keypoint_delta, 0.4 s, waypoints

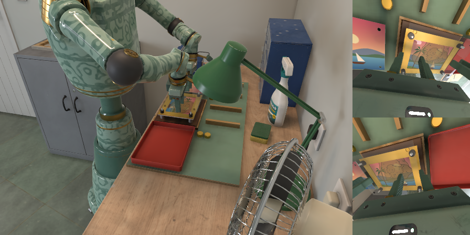R 7 556 923, 4 98 20, -25 20 -95, 41. L 48 557 1080, -5 98 -20, -25 -21 -95, 40. Base. Camera 1534, -1 56 83, 100 1 0

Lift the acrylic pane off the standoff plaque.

R584499479499499499501498507 L583498476500499502497498494 B500500500
